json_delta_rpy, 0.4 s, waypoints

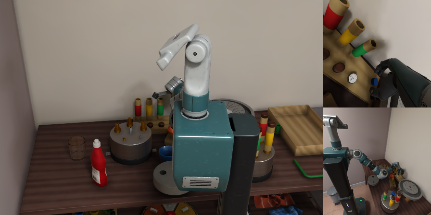R 64 -798 936, -31 -3 -95, 13 -99 -1, 43, tips 15 18 124, 24 76 125, 6 76 125, -10 40 66, -21 39 60. Base. Camera 128 1001 2010, 1 -86 -51, -100 -2 1

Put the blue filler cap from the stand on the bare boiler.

{"arm": {"position": {"x": -48.7, "y": -44.2, "z": -35.8}, "rotation": {"roll": -0.9, "pitch": 4.9, "yaw": -3.5}, "thumb": {"thumb_x": 0.4, "thumb_y": 0.6, "thumb_z": 0.1}, "index": {"index_x": 0.8, "index_y": -0.6, "index_z": -0.1}, "middle": {"middle_x": 0.0, "middle_y": 0.1, "middle_z": 0.0}, "ring": {"ring_x": 0.0, "ring_y": 0.1, "ring_z": -0.1}, "little": {"little_x": -0.2, "little_y": 0.4, "little_z": -0.4}}, "base": {"forward": 0.1, "left": 0.0, "turn_left": 0.0}}
